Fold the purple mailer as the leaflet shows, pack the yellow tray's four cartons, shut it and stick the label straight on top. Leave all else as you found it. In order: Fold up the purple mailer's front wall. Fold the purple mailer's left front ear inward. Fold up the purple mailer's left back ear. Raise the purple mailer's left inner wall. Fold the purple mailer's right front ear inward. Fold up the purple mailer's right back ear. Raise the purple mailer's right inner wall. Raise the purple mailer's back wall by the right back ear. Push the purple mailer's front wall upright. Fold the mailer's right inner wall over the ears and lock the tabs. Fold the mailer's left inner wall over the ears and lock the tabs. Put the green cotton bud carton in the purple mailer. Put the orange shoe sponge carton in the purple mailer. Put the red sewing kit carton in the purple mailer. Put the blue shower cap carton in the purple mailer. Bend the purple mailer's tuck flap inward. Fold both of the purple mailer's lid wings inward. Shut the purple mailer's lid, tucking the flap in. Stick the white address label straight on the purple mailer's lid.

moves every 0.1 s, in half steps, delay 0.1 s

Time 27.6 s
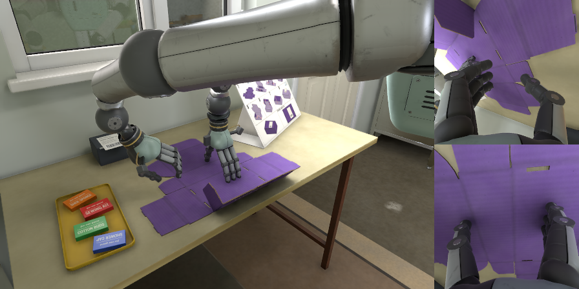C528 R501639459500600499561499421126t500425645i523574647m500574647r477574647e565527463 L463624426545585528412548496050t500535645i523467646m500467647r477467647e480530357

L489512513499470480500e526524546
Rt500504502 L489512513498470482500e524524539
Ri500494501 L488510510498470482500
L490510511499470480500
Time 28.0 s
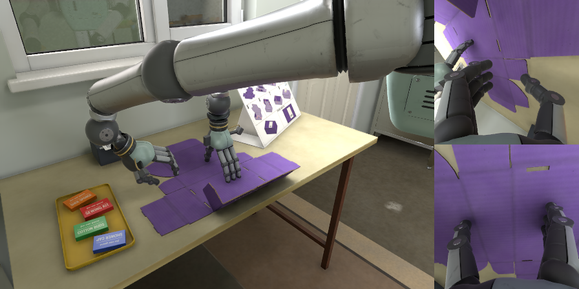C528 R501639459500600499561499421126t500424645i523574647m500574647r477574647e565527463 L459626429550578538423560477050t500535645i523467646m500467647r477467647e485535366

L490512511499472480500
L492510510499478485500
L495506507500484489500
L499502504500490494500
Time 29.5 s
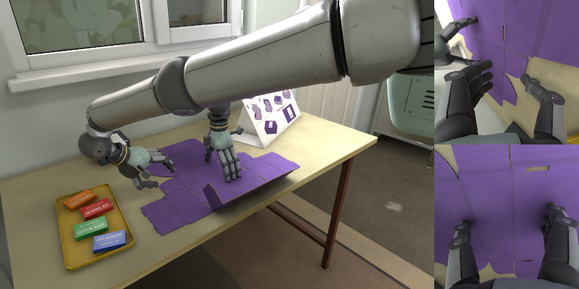C528 R501640459500600499561500421126t500424645i523574646m500574646r477574646e565527463 L457629431552571549441570461050t500535645i523467646m500467647r477467647e489542369

Rr500497502 L504508501
Rt500505501 L505520504500502500500
Rm500496502 L509528505
Ri500495502 L510528508
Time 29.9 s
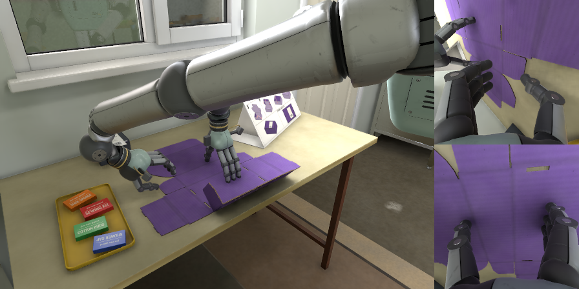C528 R501640459500600499561499421126t500424645i523574646m500574646r477574647e565527463 L457632432552571548440570462050t500535645i523467646m500467647r477467647e490543369

Rr500496501 L515520512e503510497
Rt500505502m500495502 L521508512499500502500e494496493
L521500512e495494496
L519498511e498496499
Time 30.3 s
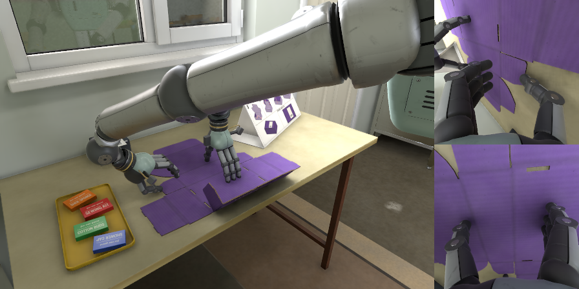C528 R501640459500600499561499421126t500424644i523574646m500574646r477574646e565527463 L459635434551571548440570461048t500533644i523467646m500467647r477467647e490545368

Rt500505503 L519490511t500502501
L520480509
L521470512t500498501
L525462513499500502500t500494500
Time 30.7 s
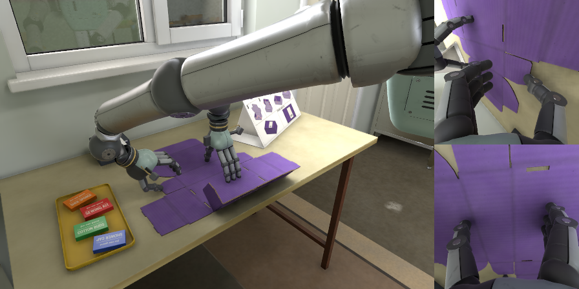C528 R501640459500600499561499421126t500424645i523574646m500574647r477574646e565527463 L461633435551572547439569460057t500541645i523467646m500467647r477467647e488542367

L534460519495500509500t500491500
Rt500505502i500495503r500496502 L542460524490502511500t500488499
L548466530489502513500t500486499
L555474535491502514500t500484499
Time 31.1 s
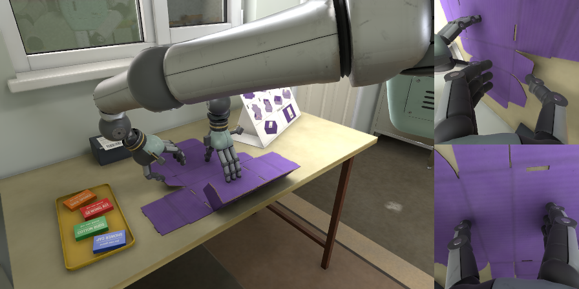C528 R501639460500600500561500421126t500424645i523574647m500574647r477574646e565527463 L464624438543579543434560455058t500543645i523467646m500467647r477467647e482536358

Rt500505502 L559484536495502507500t500484499
L558498538498502499500t500494500
Ri500495501r500496501 L557520536503502492500
L549530529503500491500t500506502i500502500m500502500r500502500
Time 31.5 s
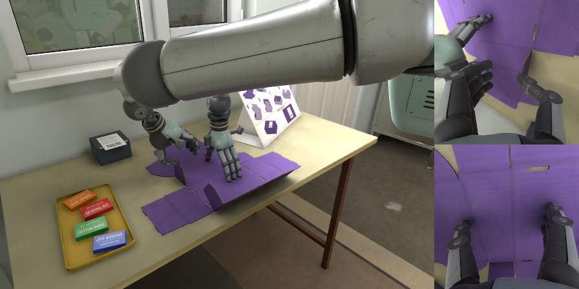C528 R501639460500600499561499421126t500424645i523574647m500574647r477574647e565527463 L474620446538584539430554453041t500526643i523467646m500467647r477467647e480533356

L537542522503500492500t500506503i500500501m500501500r500501500
L527550518t500506503i500501500m500502500r500502500
L517554512497500501500i500504500m500505500r500505500
L513544516498500506500i500505500
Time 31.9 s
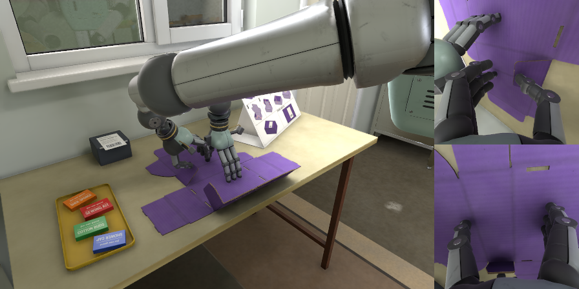C528 R501640460500600499562499421126t500424645i523574647m500574647r477574646e565527463 L481628451541582540432557454040t500526644i523468647m500469647r477468647e484539360

L513534511495498507500t500501501i500501500m500501500r500501500
L511522506496498505500t500501500i500503500m500502500r500502500
L505510504t500501500m500501500
Rr500496502 Lt500502500
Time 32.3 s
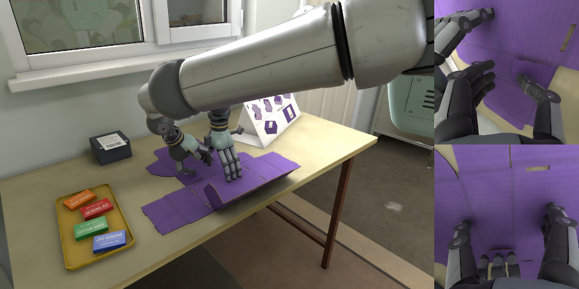C528 R501640460500600500562500421126t500424645i523574647m500574647r477574646e565527463 L483634453537585538430553452037t500527645i523471647m500472647r477472647e487542364

hold
Lt500503501
L502500501t500505501i500499500m500499500r500499500
L497492497503502499500
L488482491504502495500t500506501r500498500
